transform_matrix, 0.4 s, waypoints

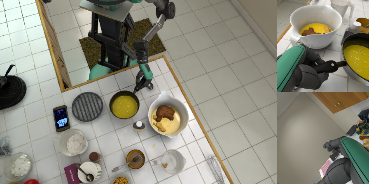R 365 96 670, 4 100 -6, 100 -4 3, 96, tips 15 -12 123, 21 106 124, 4 106 125, -13 107 122, -28 104 102. L 359 364 114, 55 -25 -79, -25 -96 13, 0, tips 17 -45 122, 21 -56 125, 4 -46 121, -12 -49 122, -28 -50 109. Camera 752 505 1063, -35 -13 -93, -38 92 2
right matrix: -0.023 0.999 0.045 0.365 0.057 -0.043 0.997 0.096 0.998 0.026 -0.056 0.670; gripper: 0.096; thumb: 0.015 -0.012 0.123; index: 0.021 0.106 0.124; middle: 0.004 0.106 0.125; ring: -0.013 0.107 0.122; little: -0.028 0.104 0.102
left matrix: 0.795 -0.249 0.552 0.359 -0.124 -0.959 -0.254 0.364 0.593 0.133 -0.794 0.114; gripper: 0.000; thumb: 0.017 -0.045 0.122; index: 0.021 -0.056 0.125; middle: 0.004 -0.046 0.121; ring: -0.012 -0.049 0.122; little: -0.028 -0.050 0.109

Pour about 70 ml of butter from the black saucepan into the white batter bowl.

right matrix: -0.023 0.999 0.045 0.365 0.057 -0.043 0.997 0.095 0.998 0.026 -0.056 0.670
left matrix: 0.789 -0.212 0.576 0.374 -0.093 -0.969 -0.229 0.378 0.607 0.128 -0.784 0.178; thumb: 0.018 -0.074 0.107; index: 0.020 -0.031 0.113; middle: 0.004 -0.044 0.120; little: -0.027 -0.049 0.108
